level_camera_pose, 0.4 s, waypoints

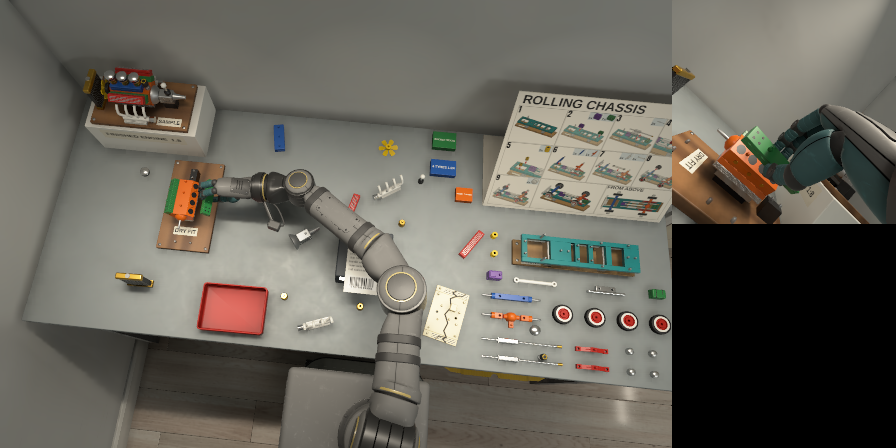R -281 1051 408, -70 71 5, -71 -71 6, 14, tips 13 24 104, 17 51 105, 4 51 106. Base. Camera 1153, 0 95 31, 100 0 0
R430763352430571505429429506014t500500500i500500500m500500500 B500500500

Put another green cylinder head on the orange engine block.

R422766353429570507430429506001t501514496i500492497m499494498
